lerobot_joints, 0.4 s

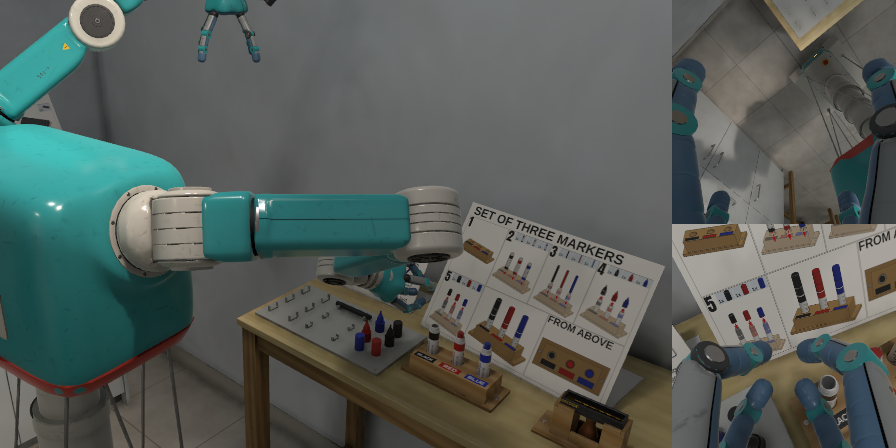R joints 73 71 -102 121 10 -81 -92, 517 -397 167, 78 -41 -46, -60 -31 -74, 28, tips 0 -21 123, 21 0 124, 0 21 123, -21 0 123. L joints 139 13 -136 18 -12 116 -61, 476 51 578, 0 0 -100, 0 -100 0, 126, tips 0 73 123, 73 0 123, 0 -73 123, -73 0 123. Torso joints 493. Base. Camera -488 -851 751, 77 51 -38, 56 -83 3
{"right_j1.pos": 72.9, "right_j2.pos": 70.9, "right_j3.pos": -101.7, "right_j4.pos": 121.2, "right_j5.pos": 10.0, "right_j6.pos": -81.3, "right_j7.pos": -91.8, "right_grip.pos": 22, "right_thumb_x.pos": 0.0, "right_thumb_y.pos": -20.6, "right_thumb_z.pos": 123.3, "right_index_x.pos": 21.4, "right_index_y.pos": 0.0, "right_index_z.pos": 123.7, "right_middle_x.pos": 0.0, "right_middle_y.pos": 20.5, "right_middle_z.pos": 123.1, "right_ring_x.pos": -20.9, "right_ring_y.pos": 0.0, "right_ring_z.pos": 123.0, "left_j1.pos": 139.0, "left_j2.pos": 12.7, "left_j3.pos": -136.5, "left_j4.pos": 17.5, "left_j5.pos": -11.8, "left_j6.pos": 116.4, "left_j7.pos": -60.9, "left_grip.pos": 100, "left_thumb_x.pos": 0.0, "left_thumb_y.pos": 72.7, "left_thumb_z.pos": 123.1, "left_index_x.pos": 72.8, "left_index_y.pos": 0.0, "left_index_z.pos": 123.1, "left_middle_x.pos": 0.0, "left_middle_y.pos": -72.8, "left_middle_z.pos": 123.1, "left_ring_x.pos": -72.8, "left_ring_y.pos": 0.0, "left_ring_z.pos": 123.1, "t1.pos": 493.2, "forward.pos": 0.0, "left.pos": 0.0, "turn_left.pos": 0.0}

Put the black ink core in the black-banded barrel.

{"right_j1.pos": 77.3, "right_j2.pos": 62.1, "right_j3.pos": -91.3, "right_j4.pos": 108.7, "right_j5.pos": 44.2, "right_j6.pos": -78.7, "right_j7.pos": -94.0, "right_grip.pos": 22, "right_thumb_x.pos": 0.0, "right_thumb_y.pos": -20.4, "right_thumb_z.pos": 123.3, "right_index_x.pos": 21.5, "right_index_y.pos": 0.0, "right_index_z.pos": 123.7, "right_middle_x.pos": 0.0, "right_middle_y.pos": 20.1, "right_middle_z.pos": 123.2, "right_ring_x.pos": -21.3, "right_ring_y.pos": 0.0, "right_ring_z.pos": 123.1, "left_j1.pos": 139.0, "left_j2.pos": 12.7, "left_j3.pos": -136.5, "left_j4.pos": 17.5, "left_j5.pos": -11.8, "left_j6.pos": 116.4, "left_j7.pos": -60.9, "left_grip.pos": 100, "left_thumb_x.pos": 0.0, "left_thumb_y.pos": 72.7, "left_thumb_z.pos": 123.1, "left_index_x.pos": 72.8, "left_index_y.pos": 0.0, "left_index_z.pos": 123.1, "left_middle_x.pos": 0.0, "left_middle_y.pos": -72.8, "left_middle_z.pos": 123.1, "left_ring_x.pos": -72.8, "left_ring_y.pos": 0.0, "left_ring_z.pos": 123.1, "t1.pos": 493.1, "forward.pos": -0.2, "left.pos": 0.0, "turn_left.pos": 0.0}
